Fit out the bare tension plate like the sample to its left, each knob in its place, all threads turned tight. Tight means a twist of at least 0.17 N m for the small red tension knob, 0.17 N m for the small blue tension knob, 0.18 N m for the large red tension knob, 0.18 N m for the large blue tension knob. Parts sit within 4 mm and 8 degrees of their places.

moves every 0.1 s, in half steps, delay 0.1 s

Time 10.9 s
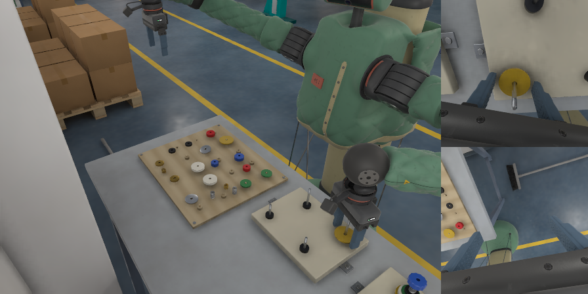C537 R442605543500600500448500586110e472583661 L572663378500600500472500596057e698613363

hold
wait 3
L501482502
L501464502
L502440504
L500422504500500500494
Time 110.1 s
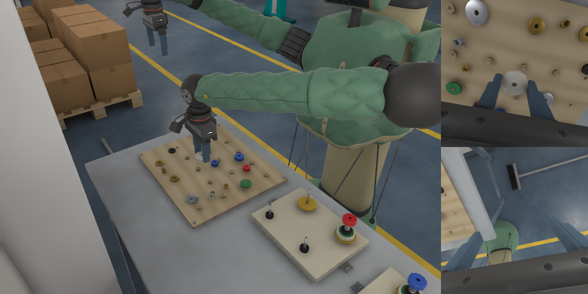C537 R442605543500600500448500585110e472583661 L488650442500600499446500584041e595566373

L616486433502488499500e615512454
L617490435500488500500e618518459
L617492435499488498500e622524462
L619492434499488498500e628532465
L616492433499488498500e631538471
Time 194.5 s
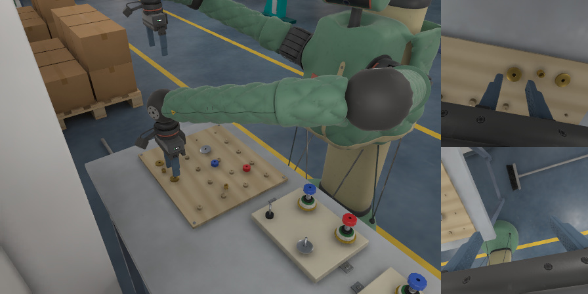C537 R442605543500600500448500586110e472583661 L462659437500600500448500586038e573572382

L504496500
hold
L502508499
L502524499
L503536501
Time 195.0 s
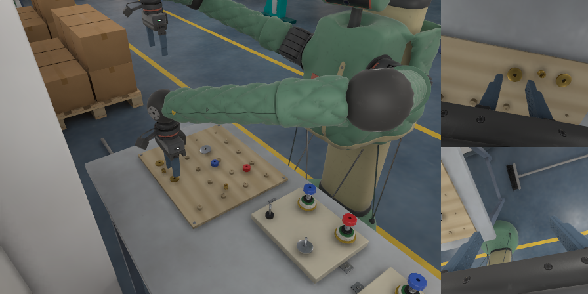C537 R442605543500600500448500586110e472583661 L462660437500600500448500586038e573573382

L503536501e479524504
L504526500
hold
hold
L502498499500500500485
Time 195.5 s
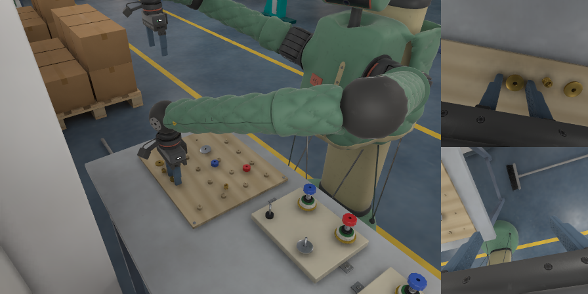C537 R442605543500600500448500586110e472583661 L462667437500600500448500586038e571575382

hold
hold
hold
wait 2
L502496499500500500495
hold
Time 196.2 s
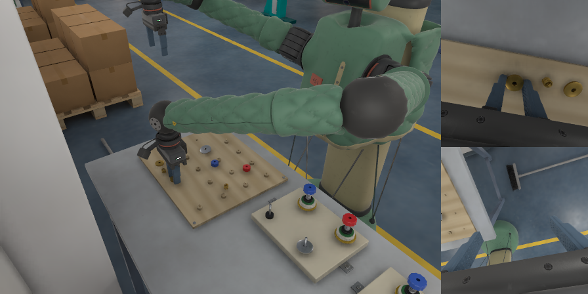C537 R442605543500600500448500586110e472583661 L462667437500600500449500586027e571576382

hold
hold
L503480501
L505460497
L515434490500498500500e512480501
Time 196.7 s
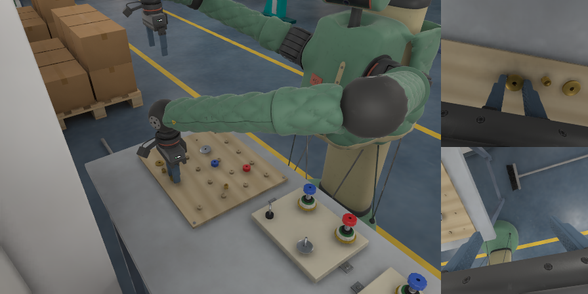C537 R442605543500600500448500585110e472583661 L462664437500600500449500586027e572574382

L530422479e530470494
L558432455500496500500e558478473
L589458431500492500500e585492455
L607482415502490499500e603504446
L609494414502490499500e606512447
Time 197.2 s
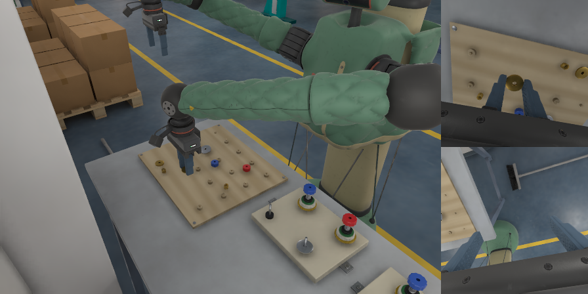C537 R442605543500600500448500585110e472583661 L479651423500600500444500583027e593568373

L611498413499490498500e609518450
L612498411499490498500e614522455
L613496412499490498500e616526460
L613496412500490500500e619528465
L613496412500490500500e620534472
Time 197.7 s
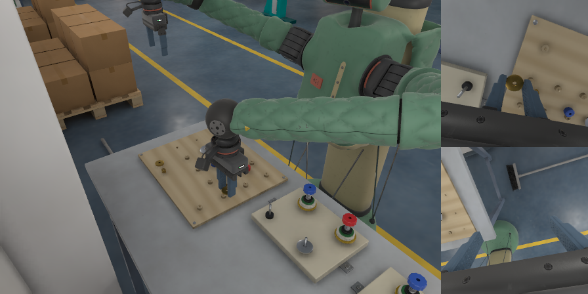C537 R442605543500600500448500586110e472583661 L507650401500600500437500578027e626573361

L614498410499490498500e624538476
L610498412499490498500e616544482
L607498415499490498500e614548488
L603500420500490500500e607564491
L593500427500492500500e593572494
